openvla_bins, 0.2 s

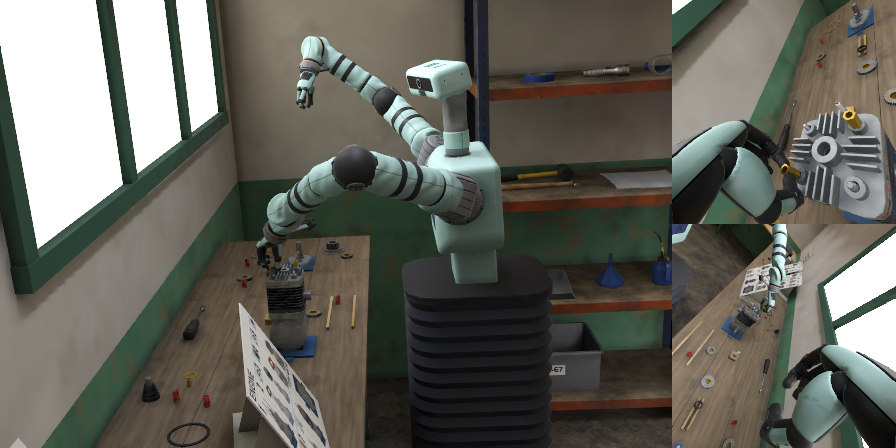R -94 -360 2442, -2 95 31, -39 28 -88, 12, tips 14 22 91, 14 57 92, 6 36 63. L -165 121 1969, 7 96 29, 71 15 -69, 1, tips 15 -29 91, 16 -48 92, 5 -37 57. Base. Camera 886, -7 -96 -28

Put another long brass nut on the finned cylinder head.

128 128 128 128 128 128 37 128 128 128 128 128 128 128 128 128 128 130 129 127 121 126 5 128 130 129 128 125 129 128 128 127 128 128 128
